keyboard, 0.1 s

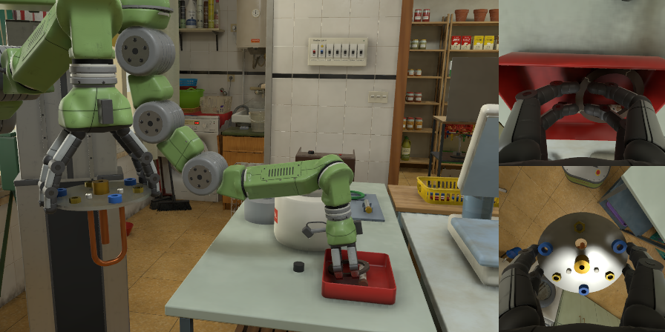R -208 176 619, 0 100 0, 83 0 56, 126, tips 19 -71 147, 18 72 147, -18 72 146, -18 -71 147. L 243 487 1006, 19 98 -4, 19 0 98, 9, tips 18 14 131, 18 -11 131, -18 -12 131, -18 11 131. Base. Camera 503, 0 21 98, 100 -1 0

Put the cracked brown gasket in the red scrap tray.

R> x14 L> x9
